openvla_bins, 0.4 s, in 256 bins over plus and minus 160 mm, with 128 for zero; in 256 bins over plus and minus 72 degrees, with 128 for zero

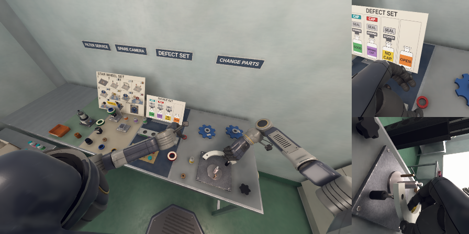R 267 204 644, -51 36 78, -50 62 -61, 10, tips 15 29 124, 16 63 126, 7 45 63, -10 43 56, -22 42 51. L 33 93 709, 52 41 74, 37 68 -64, 39, tips 15 -20 124, 24 -74 125, 6 -74 125, -10 -40 66, -21 -39 60. Base. Camera 1575, 0 -68 -73

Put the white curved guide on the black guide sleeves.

129 135 135 126 124 126 0 128 128 128 128 128 128 128 128 128 128 128 128 128 128 128 128 128 128 128 128 128 104 128 128 128 128 128 128 128 128 128 128 128 128 128 128 128 128 128 128
